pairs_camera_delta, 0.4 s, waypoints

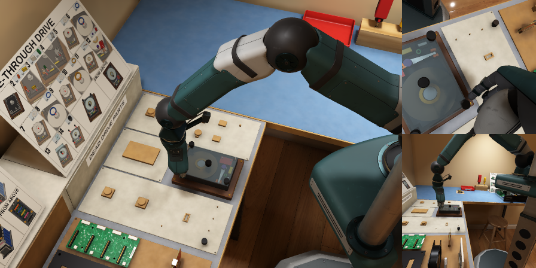R -56 68 1296, -2 2 100, 3 100 -2, 49, tips 15 3 125, 15 90 126, 6 44 74. Base. Camera 1145, 0 -62 -79

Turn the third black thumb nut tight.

position x=-10 y=+5 z=-4 rotation rx=+0.0 ry=-32.5 rz=-41.8 grip=-1 thumb thumb_x=+0 thumb_y=+0 thumb_z=+0 index index_x=+0 index_y=+0 index_z=+0 middle middle_x=+0 middle_y=+0 middle_z=+0 | base forward=+0 left=+0 turn_left=+0.0
